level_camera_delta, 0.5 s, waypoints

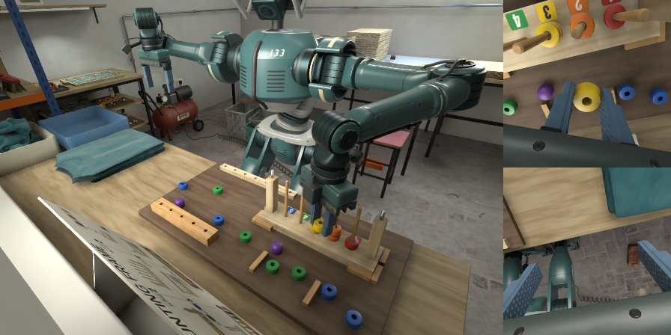R -330 248 968, 0 100 0, -79 0 61, 110. L 134 400 419, -1 100 0, 44 0 -90, 28. Base. Camera 530, -1 52 85, 100 3 0

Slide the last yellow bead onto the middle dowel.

R500500500 L509454551499547499495 B500500500
